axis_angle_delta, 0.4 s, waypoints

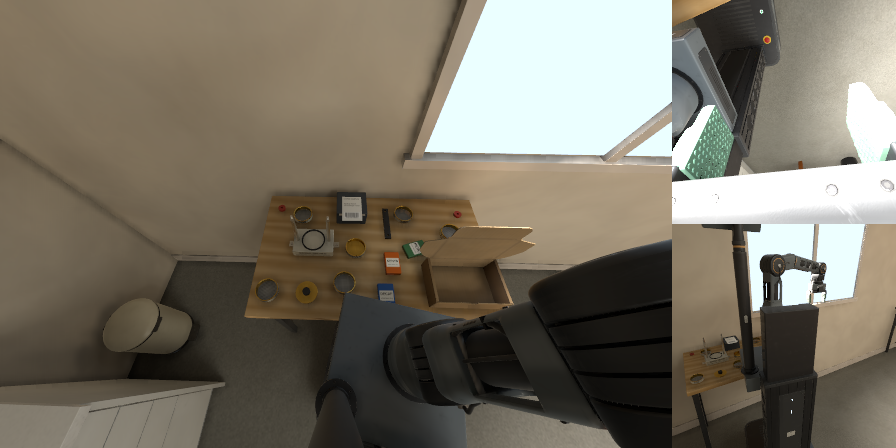R 179 -308 437, -1 0 -100, 4 -100 0, 94. Base. Head 13 58. Camera 8 182 782, 52 12 -85, 23 -97 0

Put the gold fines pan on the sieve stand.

position: 8.9 11.8 -3.0; rotation: 0.00 -0.05 1.00 8.2
base: 0.0 0.0 0.0
